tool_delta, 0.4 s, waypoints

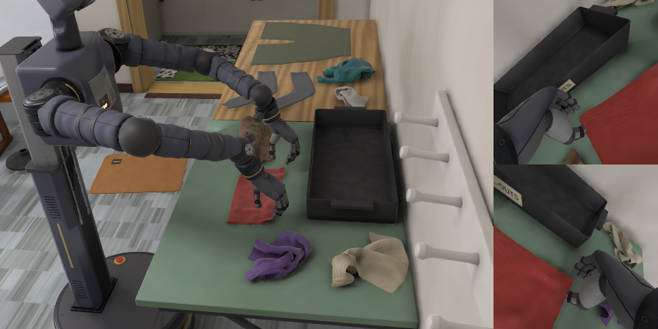R 4 958 1220, -19 98 10, 97 20 -12, 34, tips 15 23 124, 21 71 125, 4 72 125, -12 72 122, -28 74 110. L 56 958 1474, -21 98 -3, -95 -19 25, 33, tips 15 -23 125, 21 -71 126, 4 -71 125, -13 -72 122, -28 -74 109. Base. Camera 1019, -3 55 83, 100 6 0

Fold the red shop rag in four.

R500495480494498495505t500497500i500503500m500503500r500503500l500503500 L501503479506498504507t500504500i500498500m500498500r500498500l500496500 B500500500
